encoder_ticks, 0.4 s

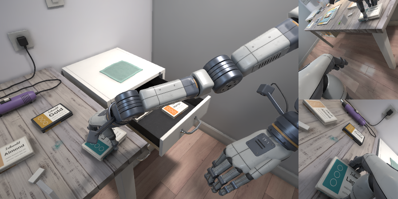R joints 52 6 -25 40 -12 -70 66, 626 -238 177, 2 -3 -100, 66 -75 4, 80, tips 14 -2 125, 21 93 125, 4 93 125, -13 93 122, -28 103 103. L joints 79 14 -109 127 35 -97 118, 324 -19 236, 0 0 -100, -100 0 0, 96, tips 15 12 123, 21 -106 124, 4 -106 125, -13 -107 122, -28 -104 102. Torso joints 541. Camera 569 146 640, -18 -75 -63, -97 24 0
2642,2117,1767,2504,1908,1249,2796,80,14,-2,125,21,93,125,4,93,125,-13,93,122,-28,103,103,2946,2205,806,3497,2450,939,3392,96,15,12,123,21,-106,124,4,-106,125,-13,-107,122,-28,-104,102,541

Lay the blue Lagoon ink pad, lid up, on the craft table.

2646,2112,1765,2471,1903,1277,2807,65,15,20,126,21,81,127,4,85,125,-12,90,122,-28,104,103,2946,2205,806,3497,2450,939,3392,96,15,12,123,21,-106,124,4,-106,125,-13,-107,122,-28,-104,102,541
